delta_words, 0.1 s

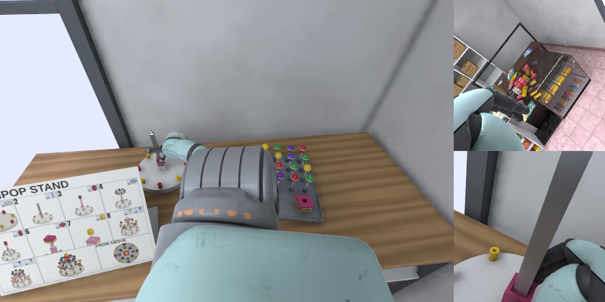R -259 640 625, -44 90 -4, -8 0 100, 22, tips 13 22 104, 20 55 105, 5 56 105. L -447 112 -336, 0 100 0, 100 0 -9, 81, tips 13 10 103, 18 -89 104, 3 -90 105. Base. Head -85 44. Camera 718, 0 69 72, 100 0 0

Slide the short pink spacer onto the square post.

R away 1 tipaway 0 open 1t500499500i500502500m500502500 L right 0 tipaway 0 B500500500
